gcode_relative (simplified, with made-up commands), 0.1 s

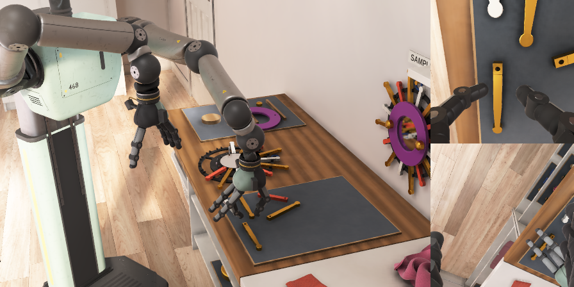R 480 -76 268, 0 0 -100, 0 100 0, 126, tips 0 -75 145, 23 74 147, 0 74 147, -23 74 147. L 673 86 64, -3 -2 -100, 60 80 -4, 29, tips 0 24 145, 23 -103 129, 0 -23 146, -23 -101 131. Base. Camera 1490 -1001 939, -59 68 -43, 77 63 -4

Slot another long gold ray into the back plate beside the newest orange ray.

T1 G91 G1 X0.1 Y-0.6 Z-0.1
T2 G91 G1 X4.1 Y-6.5 Z-6.4 A0.0 B-0.2 C0.5 S29.4
